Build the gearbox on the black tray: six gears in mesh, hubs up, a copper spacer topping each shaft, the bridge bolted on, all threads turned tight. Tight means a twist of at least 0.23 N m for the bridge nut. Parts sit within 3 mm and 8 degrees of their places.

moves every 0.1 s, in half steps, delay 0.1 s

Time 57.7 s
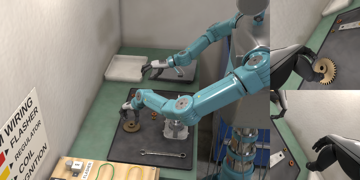C533 R513727640446582521416448486049t515515625i524580626m506578625e612682681 L488751573501600500579499438052t515487624i524420625m507420625e544682499

Rt501480500i495521499m500468461
Rt500481498i494519497m501478457
Rt500487497
Rm501499489
Rt500497499m500500496
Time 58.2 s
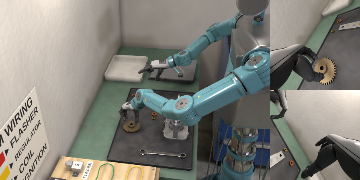C533 R513727640446582521416448486070t515490623i516605624m506544577e612682681 L488751573501600500579499438052t515487624i524420625m507420625e544682499

hold
hold
hold
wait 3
R490504501494506495500t500507502i499494502 L502522500t500497500i500502500m500502500
R480510500489510489500t500510502i499489502 L504542500500502502500t500491500i500507500m500507500
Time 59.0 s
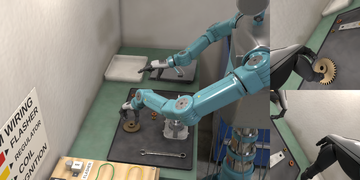C533 R513727640447583521415449488070t515489623i515604624m506544574e612682681 L488753573500600500579500438051t515486624i524420625m507420625e545683500

R472522498483516485500t500509501 L504542500t500487500i500512500m500512500
R470534498480520482500i500495500 L502524500t500488500i500512500m500512500
R470542498480522480500t500504500i501497500 L502512500t501499500i499500500m500500499
R472546498480522478500 Lt502492498i499500500m500500499
R474546500480524478500t500512501i500489501m500500498e457510469 Lt503483495i499505498m499505497
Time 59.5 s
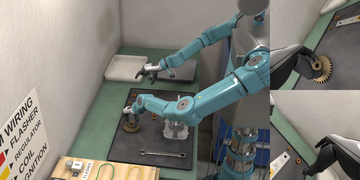C533 R506736639465593514408464511054t515500625i516593626m506544574e603686674 L488758573500600500578500438033t514477624i523429625m507430625e546685502

R476546500482524477500t500502500i500498500m500499500 Lt503475492i499510497m499510496
R478548500484524477500t500509500i500492500m500500498 Lt503477493
R482550499486524475500t500496499i500505499m500500501 Lt503476493i499512498m500512497
R484550501486524475500 Lt503476493
R486550501488524477500 L500504500
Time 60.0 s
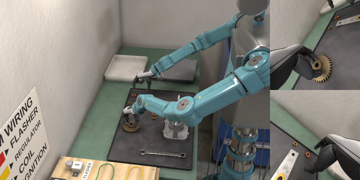C533 R502749639488599505407487535048t515504624i515590626m506543574e592689665 L488758573500600500578500438028t514475624i523432625m506432624e546685502

R490540501490522481500 L500496500t503475492
R496530500493516485500 L502482500
R498516500495510490500 L514456503e488482477
L527434508500498500500
L551426510
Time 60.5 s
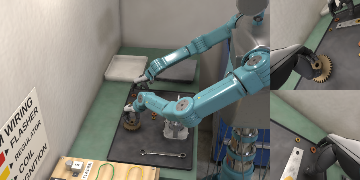C533 R501756639500600499412501547051t515502624i515592625m506544574e587690658 L491751573500600500578500438028t515474624i524431625m506432625e545683497

L569430512
L579438514
L586446515
L590454517
L592458517e504506496
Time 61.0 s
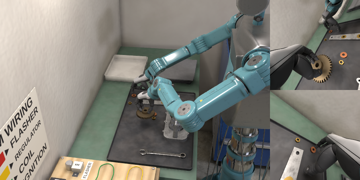C533 R501756639500600500412500547051t515502624i515592625m506544574e587690658 L511736577500600500579500438028t515474624i524431625m506432625e546683490

L594464516e504506504
L594466516500498500500e505510510
L596470518e506514520
L596474516e508516525
L590480517e510518529
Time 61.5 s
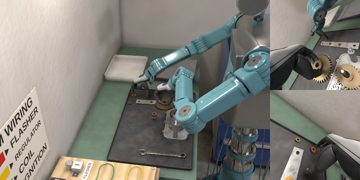C533 R501756639500600500412500547051t515502624i515592625m506544574e587690658 L536729581499600500579501439028t515474624i524431625m506432625e548686493

L579486514e510518529
L557500509e510518523
L533508505e509514513
L514508503e504506506
hold
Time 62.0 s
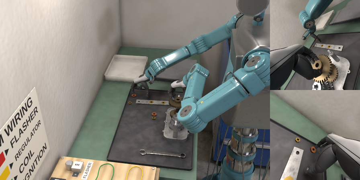C533 R501756639500600500412500547051t515502624i515592625m506544574e587690659 L549729583499600500579500439028t515474624i524431625m506432625e550690498

hold
hold
L498500498502502500500
L500502494502504502500
L500512494502504502500
L500522498
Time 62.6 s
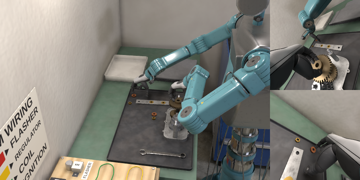C533 R501756639500600500412500547051t515502624i515592625m506544574e587690658 L548730583499600501578501438028t515474624i524431625m506432625e551690496

L500528500
L500526500
L500514500t502476493m500512495
hold
hold
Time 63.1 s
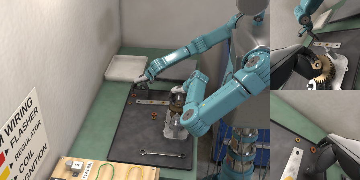C533 R501756639500600500412500547051t515502624i515592625m506544574e587690658 L548736583499600501578502438028t515474624i524431625m507432625e552692495

hold
hold
L500498500
L500502500
L502506500
L502508500
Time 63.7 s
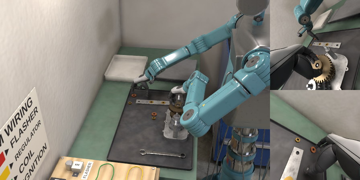C533 R501756639500600500412500547051t515502624i515592625m506544574e587690658 L548737583499600501578502438028t515474624i524431625m507432625e553693495

L500508500
L500510500t501477492
L500510500
L502508500
L500508500
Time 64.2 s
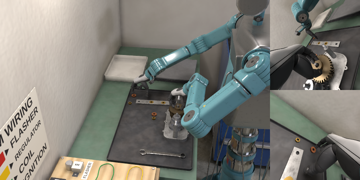C533 R501756639500600500412500547051t515502624i515592625m506544574e587690658 L548740583499600501578502438028t514474624i524431625m507432625e554694494

L500508500
L500508500
L500504500
hold
hold
R502514502
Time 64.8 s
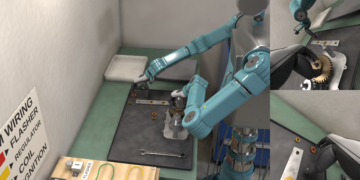C533 R501756639500600500412500547051t515502624i515592625m506544574e587690658 L548742583499600501578502438028t514474624i524431625m507432625e554695494

R504526504
R504524502
R502512500 L500500500
R504506500 Lt503476493
R508506501
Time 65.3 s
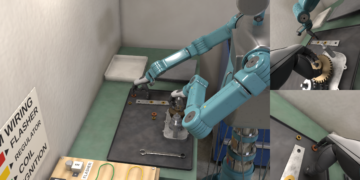C533 R501759639500600500412500547051t515502624i515593625m506544574e588692658 L548742583499600501578502438028t514474624i524431625m507432625e554695494

R516506505
R525504506
R531504508i500497501e518498523
R531504508500500498500e520496522
R523504506
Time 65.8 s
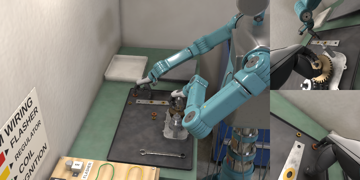C533 R506759640499600500412499547052t515502624i515594625m506544574e592692662 L548742583499600501578502438028t514474624i524431625m507432625e554695494

R512502501i500496500
R504486500i499496500
R502472500i499496500
R500474500i499500500
R500490500i501502500
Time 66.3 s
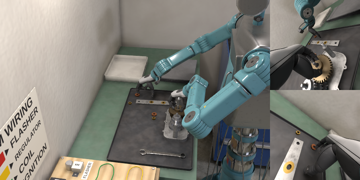C533 R508756640500600500412500547050t515502624i515590625m506544574e593690664 L548742583499600501578501438028t515474624i524431625m507432625e554694494

Ri501502500
hold
hold
R492494503500508500500t500504497i500494494 L500502500t501488497i499506499m499506498
R485488507500518500500t500509491i500489486 Lt501500500i500501500m500501500
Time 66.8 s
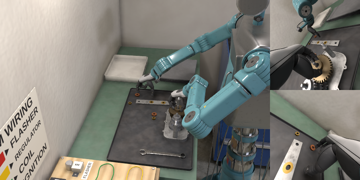C533 R508755641500600500413500549049t515503624i515590624m506544574e593690664 L548742583499600501578502438028t514474624i524431626m507431625e554694494

R475492512500526500500t500513483i500488483 Lt500501500i500499500m500499500
R469502517500532500500t500510486i500494490 Lt500501500i500498500m500498500
R465512517502534500500t500504492i501497495 Lt500501500i500498500m500498500
R467518517502534500500t499500500i500499500 L500498500t500502500i500497500m500497500
R471524514500534500500t500505500i501495498m500500498 L500478500t500510500i500493500m500492500e490490501
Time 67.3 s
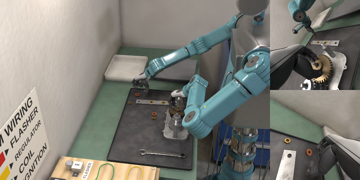C533 R500756644500600500429500570029t516516608i516577608m506544574e584691654 L549742583499600501578501438034t515477624i524428626m507428625e554694494

R477528512500534500500t500501500i500498499m501500500 L498456494502498502500t500510500m500494500e484482497
R485526507502530502500t501505498i501494498m500500498 L481446469504496506500t501506500m500496500
R492520503502522502500t501499498i500502500m500500501 L463448443505492510500
R498510500500512502500t500499499 L454458424503490510500
R500504500500504500500 L449468418501490510500
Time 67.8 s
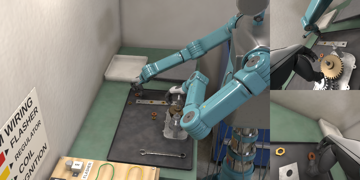C533 R497762646500600500447500585026t516518606i517575607m506543574e578691643 L542730573493600504581508442049t515485624i524422626m507422625e552689484

L447478416499492512500e505464417
L445482416499492514500e509462419
L445488414499490518500e520466422
L447490414500490524500e530470423
L449492414500490528500e538472425
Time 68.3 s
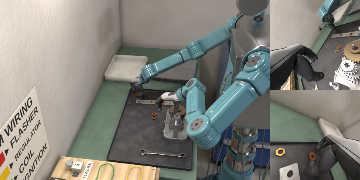C533 R497762646500600500447500585027t516518607i516576607m506544574e578691643 L527725551478598503583520448049t515485624i524422626m507422625e556680463

L451496414503490532500e544476428
L451500418503490536500e549482436
L456506425505492538500e550488448
L465510441505494534500e541496465
L479514460504494526500e528504480
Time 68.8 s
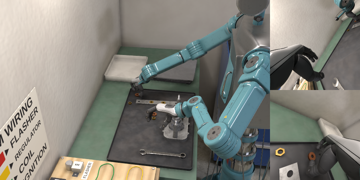C533 R497762646500600500447500585027t516518607i516576607m506544574e578691643 L515725531450586503577546456049t515485624i524422626m507422625e568675448

L488510481503496514500
L496504494
hold
hold
R500516498t501506500i500495501 L498500500499500488500
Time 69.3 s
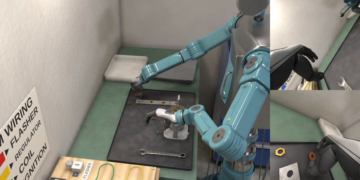C533 R497762646500600500447500585027t516518607i516576607m506544574e578691643 L513726528445583503575551458049t515485624i524422626m507422625e569676447

R502530498500502500500t502512500i501489501 L496498500498500474500
R502524498i501488501 L494496500497500468500
Ri501490500 L496498500497500468500
R502506500t500501500i500499500 L496498500497500468500
Rt499494499i500499499m500500499 L494498500498500470500
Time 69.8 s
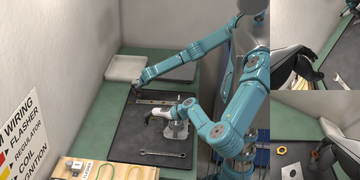C533 R497765646500600501448499585012t518527607i517565608m506544574e577691640 L513726528468595501585530457049t515485624i524422626m507422625e565671447

Rt499497498i501496497m500500497 L496498500498500480500
Rt500500499i501494498
Rm500500497
R502502500t501505500i501494499m500500497
R502492500500498500500t500505499i501492498m500500497
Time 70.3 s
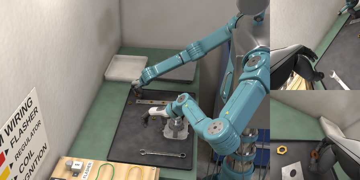C533 R497765646500600500448500585013t518526606i518563607m506544570e577691640 L513726528476597501587522457049t515485624i524422626m507422625e564669447

R504480498500496500500t500505499m500500497
R509460489500486500500t499505498i501491497m500500497
R520444474498476500500e531498562
R540438453500472500500t499505497i502490496m500500497e537500565
R555442435500470498500
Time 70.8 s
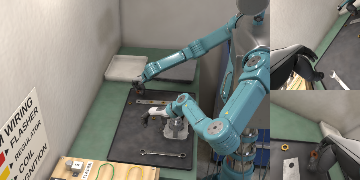C533 R501755641499600500436499577011t518527607i517564609m506544565e583691651 L513726528476597501587522457049t515485624i524422626m507422625e564669447

R564448425500470498500
R566452420500470498500i502490495m500501498
R567460416500470498500
R567466416498470498500
R567468416498470500500e513504507
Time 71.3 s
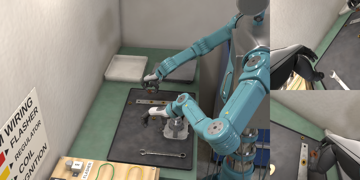C533 R518743620500600500418500557012t518527607i518564609m506545563e591694658 L513726528476597501587522457049t515485624i524422626m507422625e564669447

R569472416500470500500
R567474414500470498500
R569476412500470498500
R569478414500470498500
R569484416500470500500e496512476
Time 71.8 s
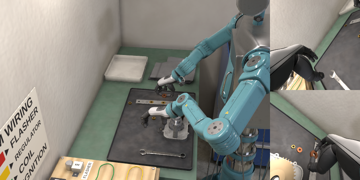C533 R536736599500600500406500533012t518527607i518564609m506545563e593697656 L513726528476597501587522457049t515485624i524422626m507422625e564669447

R562488423500470500500
R551494436500472500500
R536506455498478498500
R520512474500484498500
R509510489
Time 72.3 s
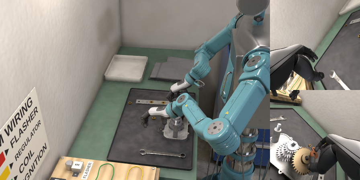C533 R548736584500600500401500511012t518527607i518564609m506545563e593699651 L513726528476597501587522457049t515485624i524422626m507422625e564669447

hold
hold
hold
R498504502498500500500
R496506502
hold
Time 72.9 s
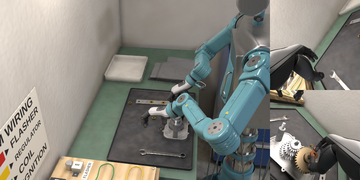C533 R548737584500600500401500510012t518527607i518564609m506545563e593699652 L513726528476597501587522457049t515485624i524422626m507422625e564669447

R498502500500500502500
hold
hold
hold
R500502502
hold
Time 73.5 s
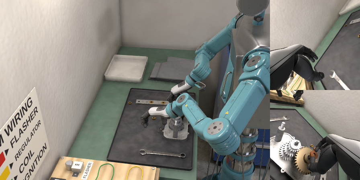C533 R548737584499600500401499510012t518527607i518564609m506545563e593699652 L513726528476597501587522457049t515485624i524422626m507422625e564669447

R502506500
R500508500
R500512500t498504498i501490494
R500512500
R500512500
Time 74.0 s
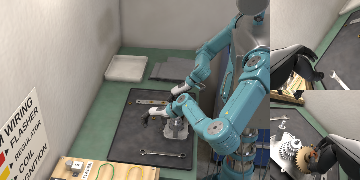C533 R548740584499600499401499510012t518527607i518563609m506545563e594700652 L513726528476597501587522457049t515485624i524422626m507422625e564669447

R500512502
R500512502
R500512500
R500512500
R502512500
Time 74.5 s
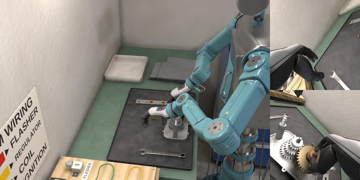C533 R548742584499600500401499510012t517527608i518563608m506545563e595700652 L513726528476597501587522457049t515485624i524422626m507422625e564669447

R500500500
hold
hold
hold
hold
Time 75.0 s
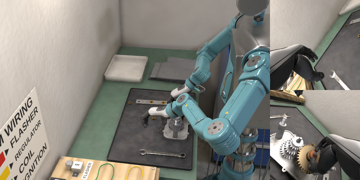C533 R548742584499600500401499510012t517527608i518563608m506545563e595700652 L513726528476597501587522457049t515485624i524422626m507422625e564669447

R500500500
Li500499500
Lt500505501i499494501m499507497
Lt500514501i496485501m498525482
Lt500519500i493478499m499533463
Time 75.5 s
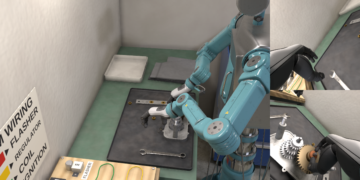C533 R548742584499600500401499510012t517527608i518563608m506545563e595700652 L513726528476597501587522457053t515491625i523414627m505433619e564669447

Lt500521498i494481497m501524458
Li495489497m501509470
Lm501502489
Lm500500495
hold
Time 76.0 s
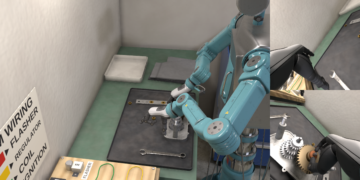C533 R548742584499600500401499510012t517527608i518563608m506545563e595700652 L513726528476597501587522457071t515512623i515395624m506457576e564669447

Rt500503498i501494498 L501500508500502496500t500492501i500505501
R500498500t500501500i500499500 L500498528499504488500t500489501i500510501
Rt500499500i500501500 L500498554497506482500t500487501i500512501
Rt500498500i500502500 L502508578496510478500t500489497i500513494
R500492502t500497500i500503500 L504518594496512478500t500489491i500513488
R500472502t499494500i499508500m500499505 L504524598498514480500t501487483i501512483e449520582
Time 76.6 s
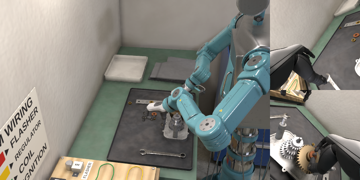C533 R548742584499600500401499510014t517526608i518565608m506545563e595700652 L514727540489599500587510451045t516495623i515413622m506457575e554673459

R497452512500498502500t500493499i499509499m500498507 L506528598499514486500i500506490e457520584
R489446537500494504500t500496498m500498507 L506530596499514490500t499496492i500503495e467522583
R483450562502492506500t500498499m500500506 L508534596500512494500t499501500i499500500e477526584
R478460576502492506500m500501505 L508536594500512498500t499498501i500503499m500500498e485526582
R477470582502492506500 L509542592500514500500t500500499i500499500m500499500e491528581
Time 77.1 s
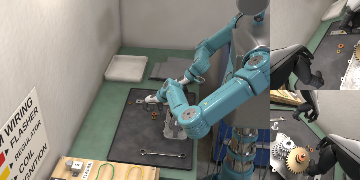C533 R545730593496600500400496506024t516519606i517574607m506543572e595693663 L516735566500600499581500441031t516485609i516422609m506457574e546678482

R477476584502492506500 L507544590502514500500t500497499i500502500m500500499e495526581
R477482586504492506500 L507548588502512500500t500501499i500500499m500500501
R477486586504492506500 L507554584500512500500t500501500i500500499
R475490586502492506500 L506560578500514500500t501496498i501503498m500500499
R475494586503492508500 L506566568502514502500t501493498i501506498m500500497
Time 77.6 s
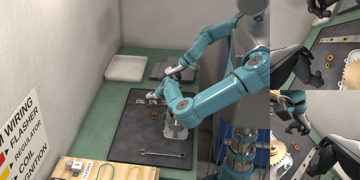C533 R539725615490599503400490499025t516519607i517574607m506544574e605680680 L518748589500600499573499432029t516484608i516423608m506457574e546685503

R476500580502492506500 L504564552502512502500t501493498i501506498
R483506562502492506500 L502556530500510500500t500502500i500497501m500500502
R489510539502494504500 L501540512500508500500i499495502
Lm500500502
L500506500
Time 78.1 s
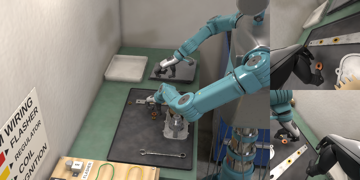C533 R534726631486599504401486492025t516519607i517574607m506544574e613673687 L518762598500600499567499426026t516481606i516424608m506457574e550689513

R500500500 Lt500501500
hold
hold
Rt500499502i500503504m500500502
Rt502493511i500511513m499501517
Rt501483517i503522517m498520540
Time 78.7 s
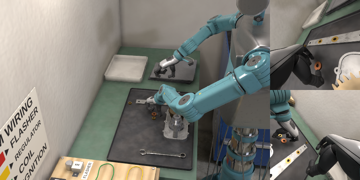C533 R534726631486599504401486492027t516518608i516576610m506543576e613673687 L518762598500600499567500426028t516482607i516424608m506457574e550689513

Rt498474513i504526511m499545546
Rt499478505i506517503m501554531
Rt499487499i505507499m502542510
Rt499495499m501523500
Rt499497499
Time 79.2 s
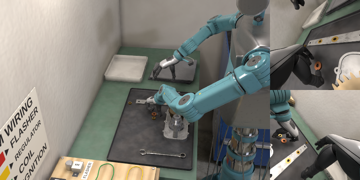C533 R534726631486599504401486492096t516490623i523603625m506600626e613673687 L518762598500600499567500426028t516482607i516424608m506457574e550689513

Rm500504500
Rt500499500
Rt500506502i501500500m500498500 Lt500499500i500502500
Rt500514502i501495500m500492500 L500512500502500500500t501493500i501507500
Rt500516501i500490500m500488500 L500528498t501488500i501512500
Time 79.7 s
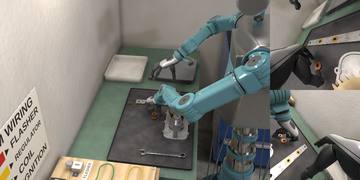C533 R534726631486599504401486492092t515494624i524599626m506603625e613673687 L518763598500600500567500426024t516481607i516426608m506457574e551689513

Rt500512500i500493499m500488500 L500526498i501512500
Rt500510500i500496498m500488500 Li501505500
R496502496502494500500t500506500i500494499m500488500 Lt500504500i500500499
R491502493502484498500t500507500i500489500m500489500e490488503 Lt499504499i500502499m500500498
R487510491502474496500m500495500 Lt500501499i501505498m500500497
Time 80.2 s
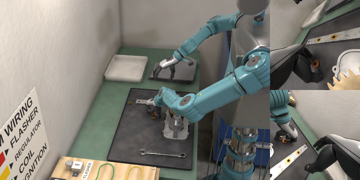C533 R533726630486599504402487487060t515510625i524586626m506584625e612673687 L518765598500600500567500426015t517475606i517434607m506457574e552691514

R485518489502468494500i500496500m500497500 Lt500498499i501506498m500500497
R485526487502464494500 Lt501495499i501507499m500500497
R485526487502462496500t500499500i500499500 Lt501494499m500500497
R487528489502462496500t500502500i500498500m500499500 L500496498i501507498m500500497e494494497
R487528491502464496500t500507499i500496499m500496499 L500484498m500500497e489488493
